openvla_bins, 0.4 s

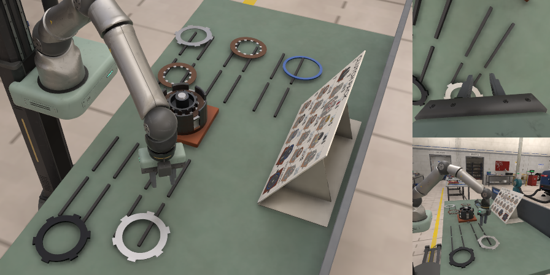R -113 114 1406, -4 65 76, 97 -14 17, 38. Base. Camera 1178, -1 -69 -73

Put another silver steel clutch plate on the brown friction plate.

131 186 93 132 128 124 87 128 128 128
